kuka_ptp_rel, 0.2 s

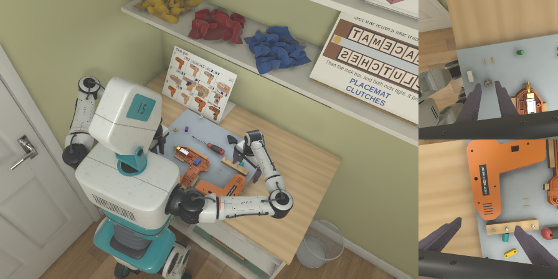R joints 84 65 -84 106 88 -91 -114, 440 -331 87, 0 0 -100, 42 91 0, 128. L joints 106 29 -113 120 -85 70 -13, 353 96 64, 0 0 -100, 98 -18 0, 33. Torso joints 371. Base. Camera -359 -444 1342, 57 22 -79, 41 -91 4

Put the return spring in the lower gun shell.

R: PTP_REL {A1 0.00, A2 0.06, A3 0.01, A4 0.08, A5 0.00, A6 0.01, A7 0.02}
L: PTP_REL {A1 -1.81, A2 -0.48, A3 -1.22, A4 -0.38, A5 -2.41, A6 -1.22, A7 0.70}
